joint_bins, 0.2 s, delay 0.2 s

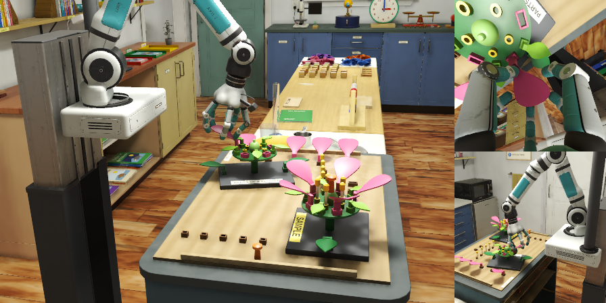R joints -17 16 128 6 52 -167, 375 123 158, -29 0 -96, -96 1 29, 73, tips 0 -45 147, 42 -14 147, 26 36 147, -26 36 146, -42 -14 146. Torso joints 786. Base. Camera 770 -1396 634, -23 92 -33, 97 23 -3

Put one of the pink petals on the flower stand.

128 128 128 128 128 128 123 128 128 128 128 128 128 128 128 128 128 128 128 128 128 128 128 128 128 128
